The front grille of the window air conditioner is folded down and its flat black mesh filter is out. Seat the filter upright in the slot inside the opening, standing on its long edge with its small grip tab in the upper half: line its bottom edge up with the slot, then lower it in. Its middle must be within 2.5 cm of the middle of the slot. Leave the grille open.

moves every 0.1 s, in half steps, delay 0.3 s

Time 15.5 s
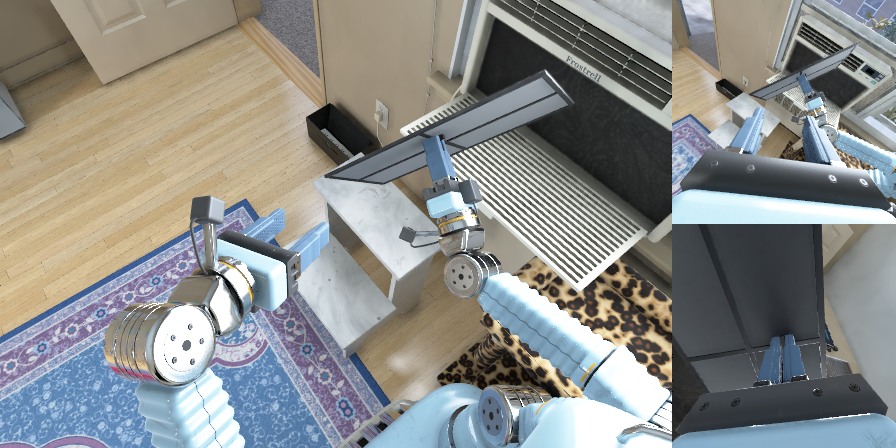C559 R536654384483465592445426462007e593663267 L484627325546545577589483457055e473662229

R561504532505532525500
R564508531505532525500
R564510529505532525500
R565514527505532525500
R566518525503532524500
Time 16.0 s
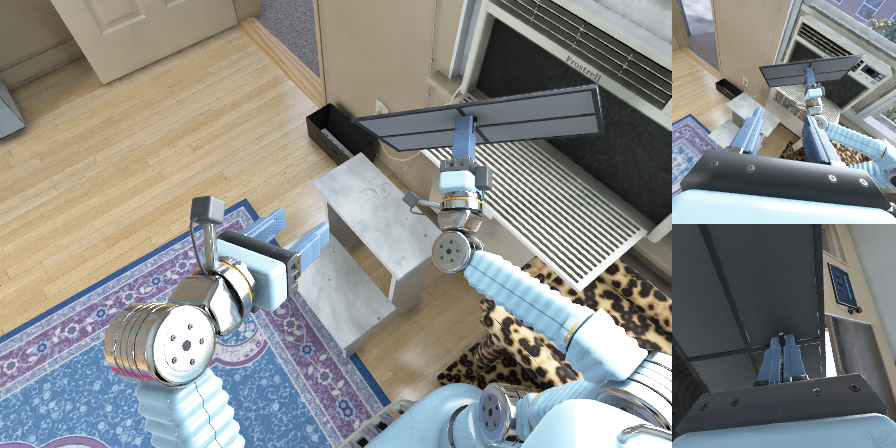C559 R552654394516462591453416473007e591661280 L484627325546545577589483457055e473662229

R567522521504532522500
R565524518504532522500
R569528515504532522500
R571532514503532524500
R572534512505534525500
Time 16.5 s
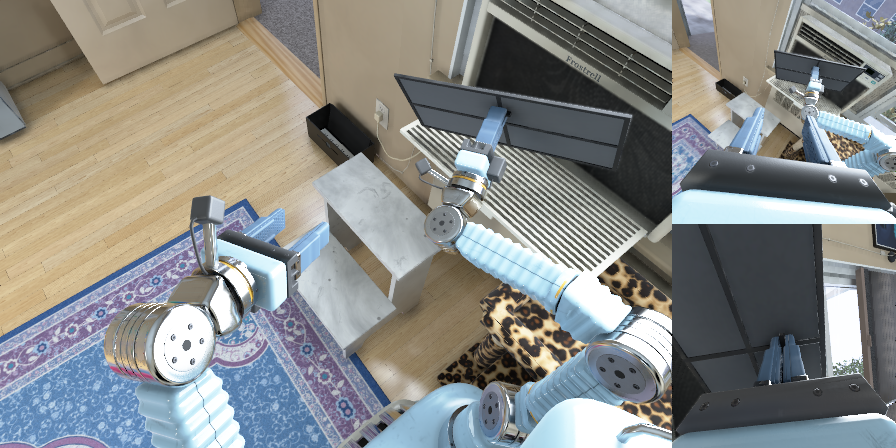C559 R569658401547466581465408482007e591662295 L484627325546545577589483457055e473662229

R571536514504530522500
R570536518501526517500
R566530523500518515500
R560526529498510512500
R555520532497504510500
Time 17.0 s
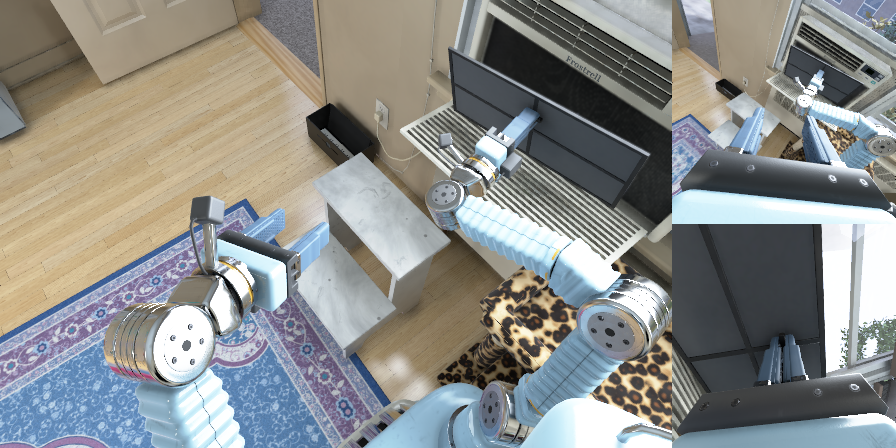C559 R587667405573477564480403488007e593665307 L484627325546545577589483457055e473662229

R552518535496502507500
R552516535496500505500
R549518536494500505500
R545514531496500505500
R534512525496500505500
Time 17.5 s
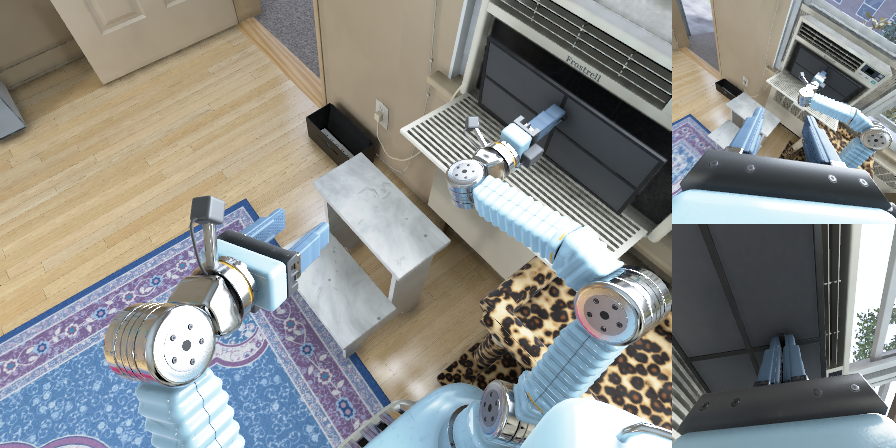C559 R602672413579485559488401491007e595666310 L484627325546545577589483457055e473662229

R521506515
R509504505
hold
hold
hold
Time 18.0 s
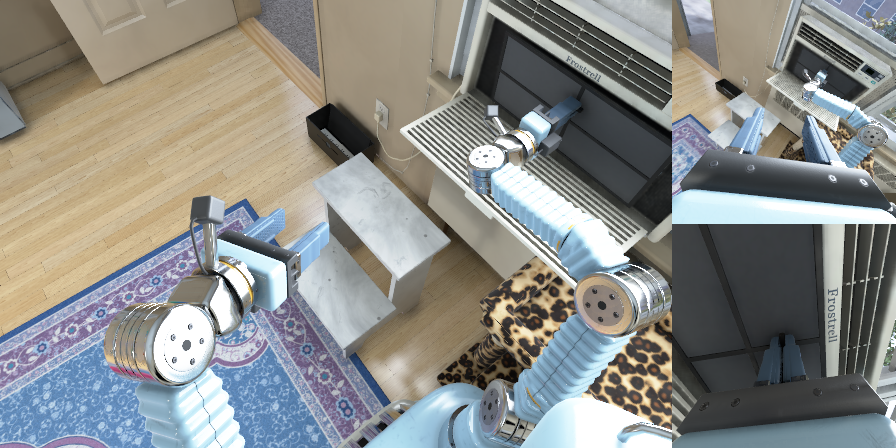C559 R610675420580490559492401494007e596667312 L484627325546545577589483457055e473662229

R501500498499500502500
R504502501497498503500
R507502504496498505500
R506504506496498507500
R506504506496498507500
R506504506496498507500
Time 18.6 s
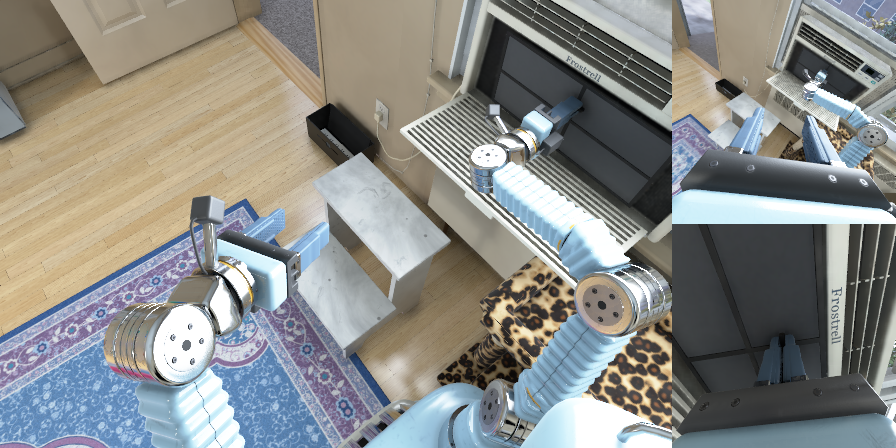C559 R611676421580492560493400496007e596667312 L484627325546545577589483457055e473662229

R507504504496500507500
R507506504496500507500
R507506504494500505500
R508506502494500505500
R508506502496500505500
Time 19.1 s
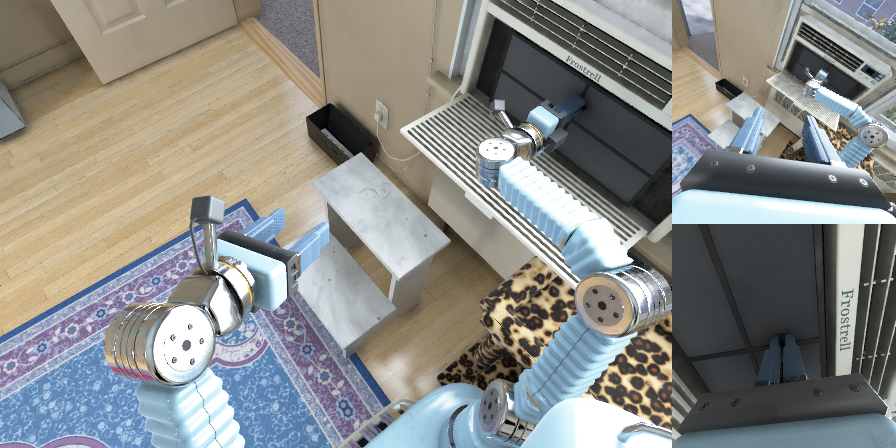C559 R613677423579499561499400499007e596667312 L484627325546545577589483457055e473662229

R507508504496500505500
R505508504496498505500
R504508501
R501508498499500502500
R499510497
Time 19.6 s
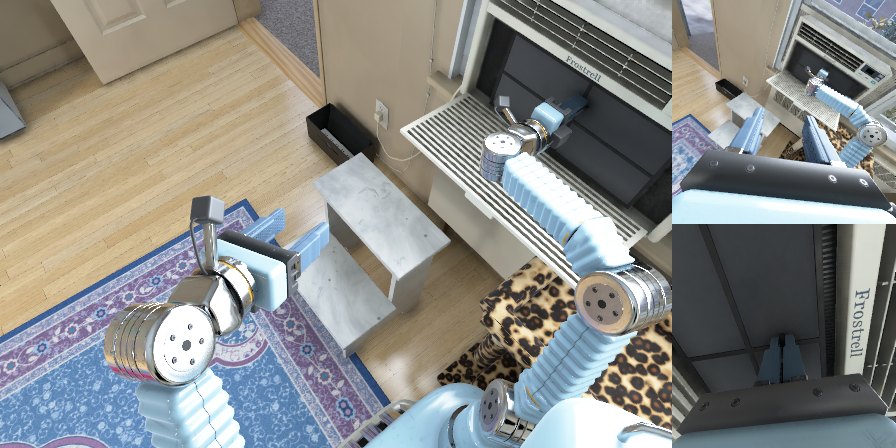C559 R615679424579505561504400504007e596667313 L484627325546545577589483457055e473662229

R499510497
R499500497500500500500
hold
R501500498
L499502496
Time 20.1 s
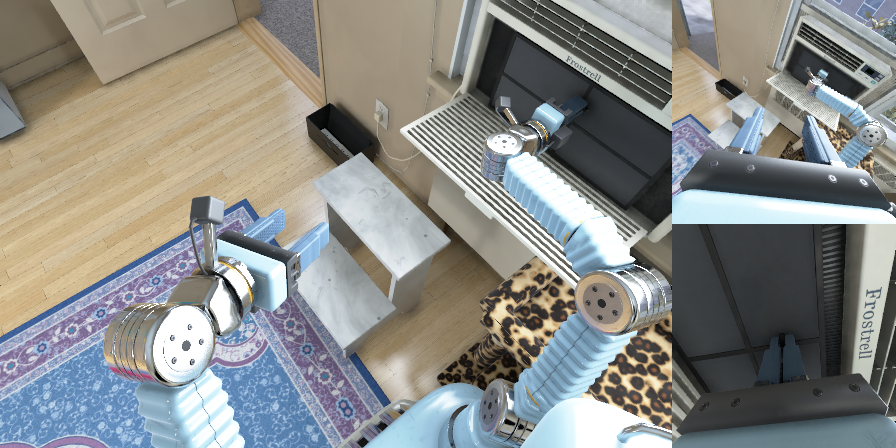C559 R616680424579506561505400504007e596667313 L484627325546545577589483457055e473662229

hold
hold
R499500497500500500523
hold
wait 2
R499500497500500500510
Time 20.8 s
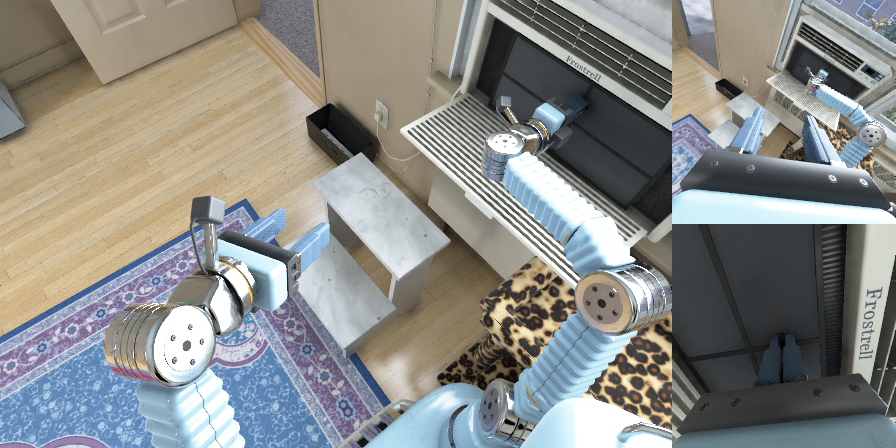C559 R616680424579507561505400504021e596667313 L484627325546545577589483457055e473662229

R487500489
R473500479500500500510
R454496465
R443494455500500500510
R428492444
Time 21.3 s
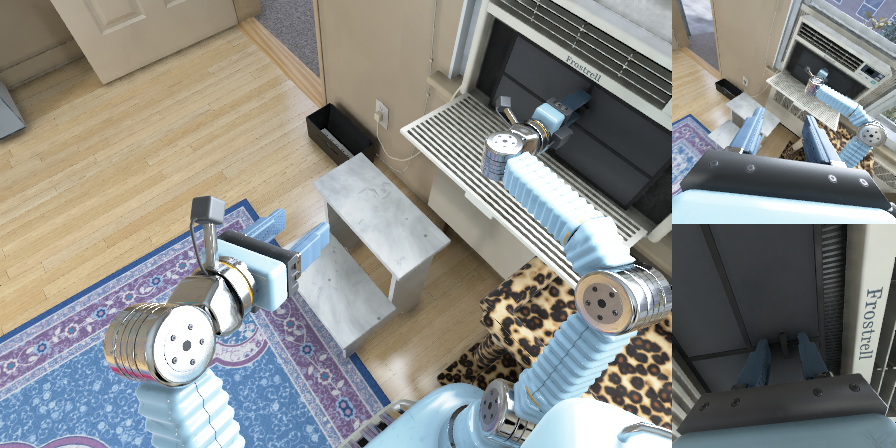C559 R614680424579507561505400504047e596667312 L484627325546545577589483457055e473662229

R417490436
R417488436
R420488439
R435490452
R453494464
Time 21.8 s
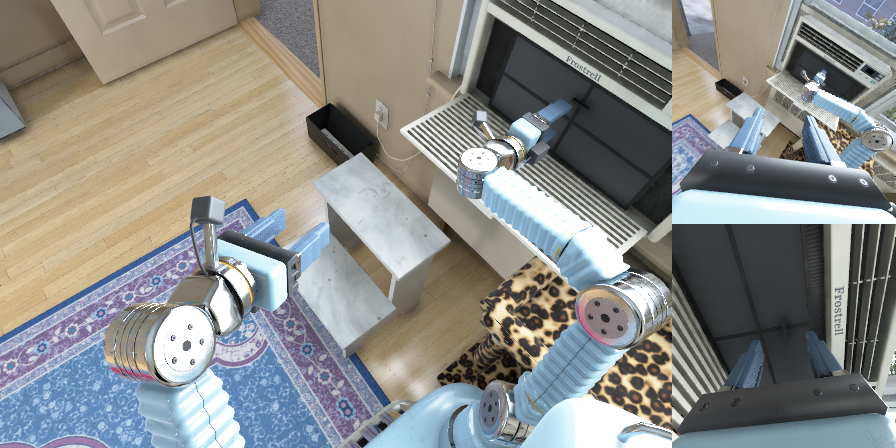C559 R598678411579507561505400504060e593665307 L484627325546545577589483457055e473662229

R473496479
R488498490
hold
hold
R499500497
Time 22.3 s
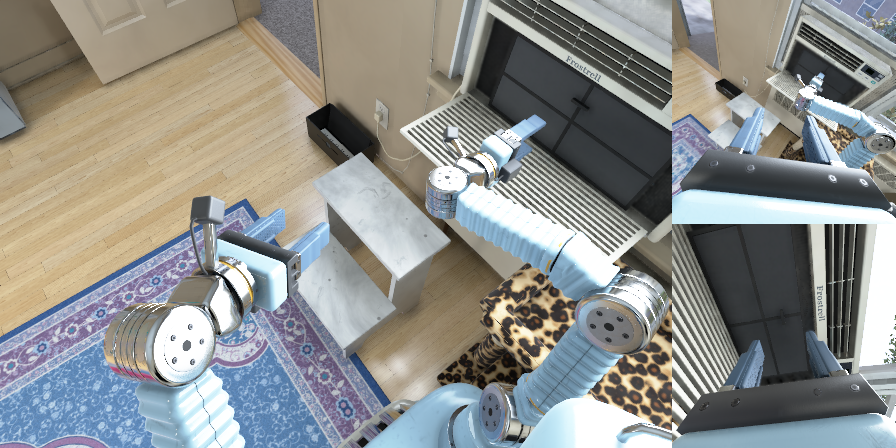C559 R586676402579507561505400504060e593665307 L484627325546545577589483457055e473662229

hold
hold
hold
hold
hold
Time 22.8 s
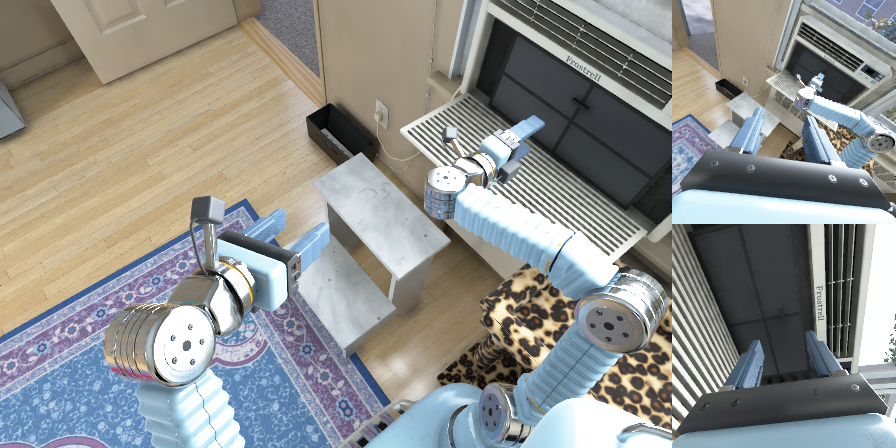C559 R586676402579507561505400504060e593665307 L484627325546545577589483457055e473662229

hold
hold
hold
hold
hold
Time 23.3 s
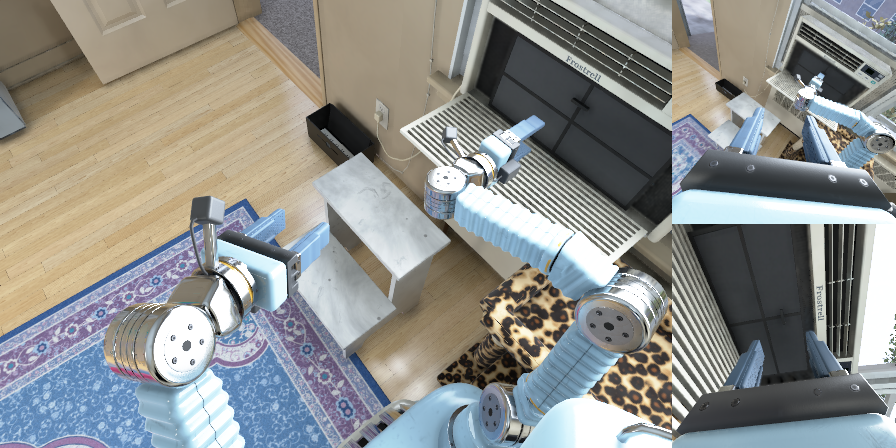C559 R586676402579507561505400504060e593665307 L484627325546545577589483457055e473662229

done
